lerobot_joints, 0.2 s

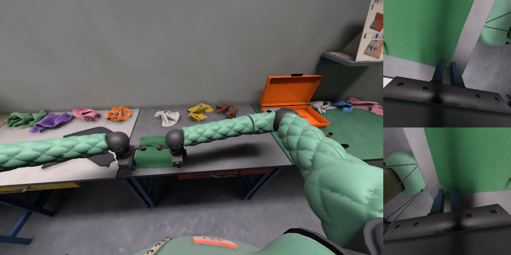R joints 70 28 -96 125 67 -88 9, 505 33 813, 0 0 -100, 100 -1 0, 16. L joints 74 65 -101 134 67 -77 -18, 512 273 813, 1 0 -100, -100 0 -1, 17. Torso joints 678. Base. Head -5 44. Camera 143 -4 1441, 71 -6 -70, -9 -100 0
{"right_j1.pos": 70.4, "right_j2.pos": 28.4, "right_j3.pos": -95.9, "right_j4.pos": 125.1, "right_j5.pos": 66.8, "right_j6.pos": -87.8, "right_j7.pos": 8.5, "right_grip.pos": 14, "left_j1.pos": 74.4, "left_j2.pos": 65.3, "left_j3.pos": -100.7, "left_j4.pos": 133.7, "left_j5.pos": 66.8, "left_j6.pos": -76.8, "left_j7.pos": -18.4, "left_grip.pos": 15, "t1.pos": 678.4, "forward.pos": 0.0, "left.pos": 0.0, "turn_left.pos": 0.0, "pan.pos": -5.0, "tilt.pos": 43.9}

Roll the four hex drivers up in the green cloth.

{"right_j1.pos": 70.4, "right_j2.pos": 28.4, "right_j3.pos": -95.9, "right_j4.pos": 125.1, "right_j5.pos": 66.8, "right_j6.pos": -87.7, "right_j7.pos": 8.5, "right_grip.pos": 10, "left_j1.pos": 74.4, "left_j2.pos": 65.2, "left_j3.pos": -100.7, "left_j4.pos": 133.5, "left_j5.pos": 67.4, "left_j6.pos": -76.9, "left_j7.pos": -18.6, "left_grip.pos": 10, "t1.pos": 678.2, "forward.pos": 0.0, "left.pos": -0.1, "turn_left.pos": 0.0, "pan.pos": -5.0, "tilt.pos": 43.9}
